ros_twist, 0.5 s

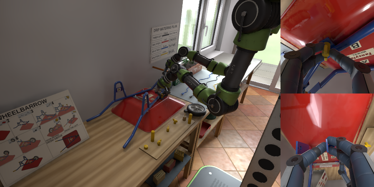R 605 -87 177, 0 37 -93, -100 0 0, 0, tips 0 -6 144, 12 7 146, -12 7 146. L 544 58 131, 28 -27 -92, 66 75 -3, 5, tips 0 11 145, 12 -12 147, -12 -10 146. Base. Camera -59 967 730, 58 -66 -48, -75 -66 1

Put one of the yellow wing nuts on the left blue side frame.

right_twist: {linear: {x: 0.000, y: 0.000, z: 0.000}, angular: {x: 0.00, y: 0.00, z: 0.00}}
right_gripper: {position: 0.000}
right_thumb: {thumb_x: 0.000, thumb_y: 0.000, thumb_z: 0.000}
right_index: {index_x: 0.000, index_y: 0.000, index_z: 0.000}
right_middle: {middle_x: 0.000, middle_y: 0.000, middle_z: 0.000}
left_twist: {linear: {x: -0.004, y: -0.007, z: 0.005}, angular: {x: 0.18, y: 0.18, z: 0.00}}
left_gripper: {position: 0.019}
left_thumb: {thumb_x: 0.000, thumb_y: 0.036, thumb_z: 0.006}
left_index: {index_x: 0.000, index_y: -0.034, index_z: 0.006}
left_middle: {middle_x: 0.000, middle_y: -0.032, middle_z: 0.005}
cmd_vel: {linear: {x: 0.000, y: 0.000}, angular: {z: 0.000}}
